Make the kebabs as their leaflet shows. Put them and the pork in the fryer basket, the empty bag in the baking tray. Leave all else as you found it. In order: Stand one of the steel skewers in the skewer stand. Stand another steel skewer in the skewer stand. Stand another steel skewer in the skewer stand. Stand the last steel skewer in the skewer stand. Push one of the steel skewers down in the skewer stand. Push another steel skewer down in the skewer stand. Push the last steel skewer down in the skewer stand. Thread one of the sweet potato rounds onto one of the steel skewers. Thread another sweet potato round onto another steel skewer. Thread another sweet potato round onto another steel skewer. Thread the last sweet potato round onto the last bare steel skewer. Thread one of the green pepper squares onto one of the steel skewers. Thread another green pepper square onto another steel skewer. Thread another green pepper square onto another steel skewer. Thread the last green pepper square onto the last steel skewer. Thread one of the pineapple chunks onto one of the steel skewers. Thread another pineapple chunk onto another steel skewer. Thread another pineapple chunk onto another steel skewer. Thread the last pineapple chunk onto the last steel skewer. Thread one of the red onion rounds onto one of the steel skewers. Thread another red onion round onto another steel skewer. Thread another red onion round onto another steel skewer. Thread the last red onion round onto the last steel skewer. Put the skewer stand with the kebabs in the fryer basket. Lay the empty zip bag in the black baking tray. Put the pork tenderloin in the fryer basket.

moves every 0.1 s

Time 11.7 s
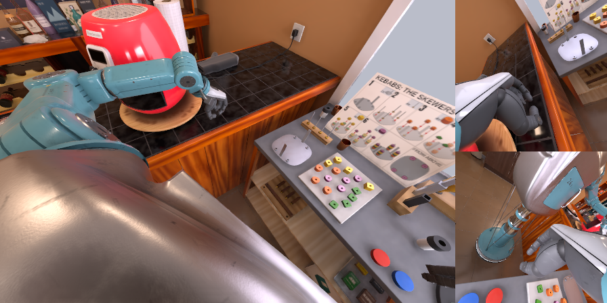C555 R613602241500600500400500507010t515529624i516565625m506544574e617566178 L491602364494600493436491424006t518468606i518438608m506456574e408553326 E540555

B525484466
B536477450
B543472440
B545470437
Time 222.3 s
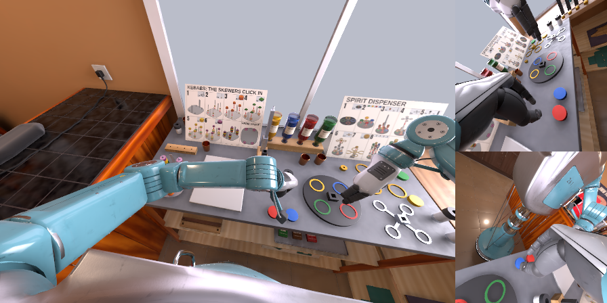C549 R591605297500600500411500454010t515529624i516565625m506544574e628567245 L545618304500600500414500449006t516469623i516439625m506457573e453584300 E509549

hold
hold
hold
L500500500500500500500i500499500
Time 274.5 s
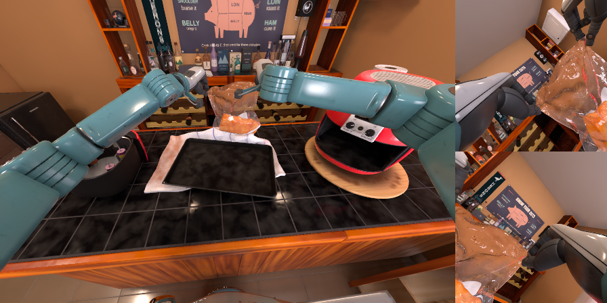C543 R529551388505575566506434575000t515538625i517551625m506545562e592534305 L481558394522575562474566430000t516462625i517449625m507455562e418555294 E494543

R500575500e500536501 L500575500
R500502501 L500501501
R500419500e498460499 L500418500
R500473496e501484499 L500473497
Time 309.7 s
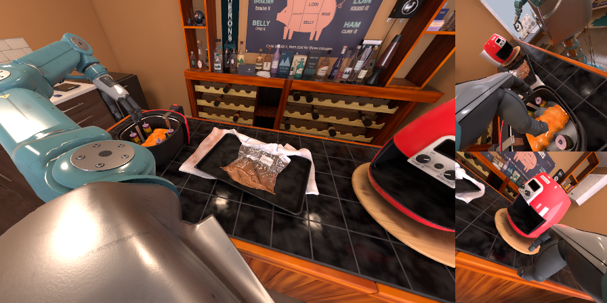C543 R619580241511598517556480581026t515518625i515575625m506543574e602541139 L409571370500600500406500534068t515495624i521411625m504411625e402531316 E552543

L472493466e486487470
L478494473e492484476
L486496483e495492487
L494498493e498499494
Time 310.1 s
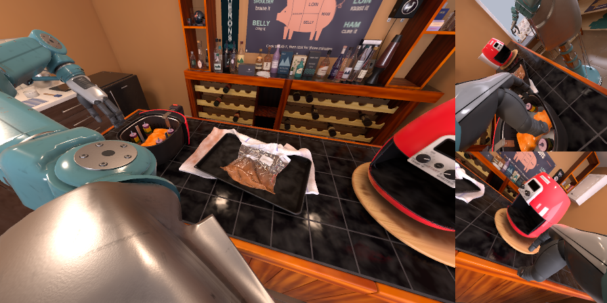C543 R619580241511598517556480581026t515518625i515575625m506543574e602541140 L400568360500600500406500533068t515495624i521411625m504411625e398526306 E552543

hold
hold
L500500500
hold
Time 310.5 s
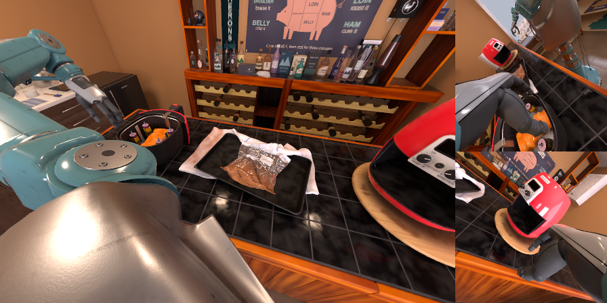C543 R619580241511598517556480581026t515518625i515575625m506543574e602541139 L400568360500600500406500534068t515495624i521411625m504411625e398526306 E552543

hold
hold
hold
hold
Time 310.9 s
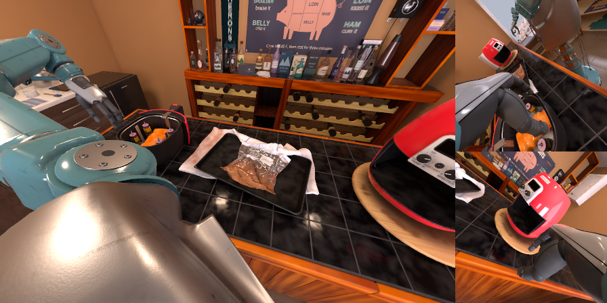C543 R619580241511598517556480581026t515518625i515575625m506543574e602541139 L400568360500600500406500534068t515495624i521411625m504411625e398526306 E552543

done
